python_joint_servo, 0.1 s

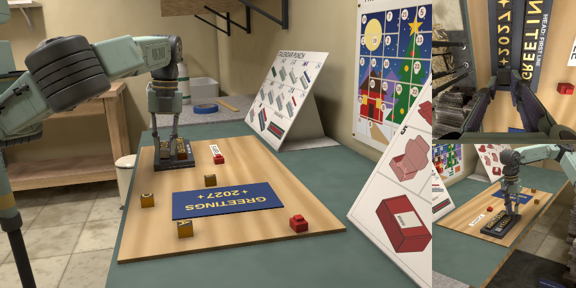R joints 57 106 -76 126 -63 93 -19, 560 60 922, -12 0 -99, 99 0 -12, 25. Torso joints 618. Camera 584 -831 1177, 12 95 -28, 99 -14 -7
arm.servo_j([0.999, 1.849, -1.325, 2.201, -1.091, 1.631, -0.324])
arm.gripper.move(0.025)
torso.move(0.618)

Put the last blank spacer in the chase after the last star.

arm.servo_j([0.989, 1.849, -1.333, 2.202, -1.095, 1.622, -0.308])
arm.gripper.move(0.021)
